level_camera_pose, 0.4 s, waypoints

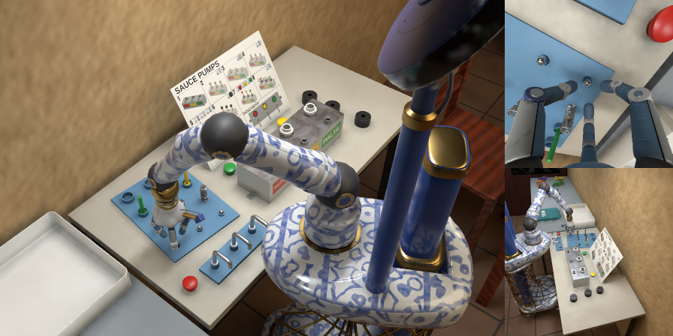R -238 1297 984, 0 100 0, -75 0 -66, 40, tips 0 -28 146, 24 14 146, -24 14 146. Base. Camera 2153, -1 72 69, 100 1 0
R440824496500600500425500434040t500500500i500500500m500500500 B500500500

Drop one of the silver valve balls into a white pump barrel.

R441829497500600499425499434031t500504500i496498500m504498500
